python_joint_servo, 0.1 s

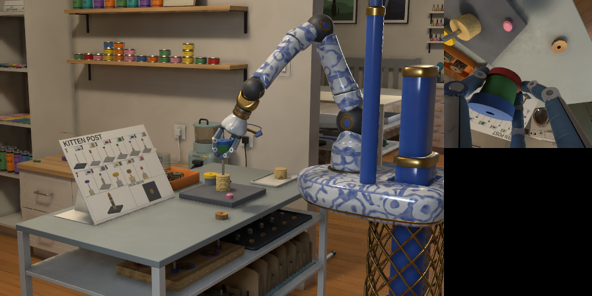R joints 0 17 52 124 -56 33 -13, 415 285 203, 43 12 -89, -27 96 0, 39, tips 0 -60 149, 9 6 147, -10 6 148. Torso joints 510. Base. Camera -749 2000 620, 55 -81 -19, -83 -56 0
arm.servo_j([0.000, 0.297, 0.901, 2.169, -0.971, 0.583, -0.231])
arm.gripper.move(0.039)
arm.move_thumb(0.000, -0.060, 0.149)
arm.move_index(0.009, 0.006, 0.147)
arm.move_middle(-0.010, 0.006, 0.148)
torso.move(0.510)
base.move(0.000, 0.000, 0.000)

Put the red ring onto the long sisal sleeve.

arm.servo_j([0.208, 0.218, 1.006, 2.145, -0.769, 0.585, -0.504])
arm.gripper.move(0.025)
arm.move_thumb(0.000, -0.054, 0.150)
arm.move_index(0.007, 0.002, 0.147)
arm.move_middle(-0.009, 0.003, 0.147)
